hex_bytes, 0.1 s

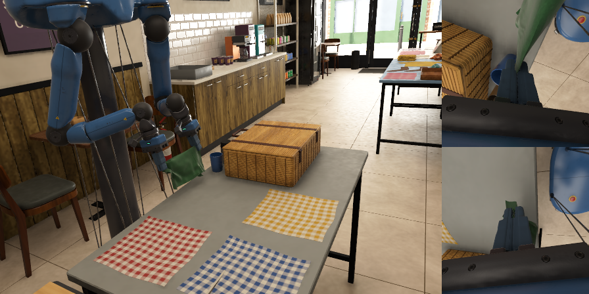R -266 506 1203, 22 97 -13, -86 25 44, 3. L -142 505 1395, 32 95 6, -86 26 43, 6. Base. Camera 1451, -3 34 94, 100 7 0

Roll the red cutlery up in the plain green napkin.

8007EF7C7800800800FFF7F57ED7C1800800800FFF800800800
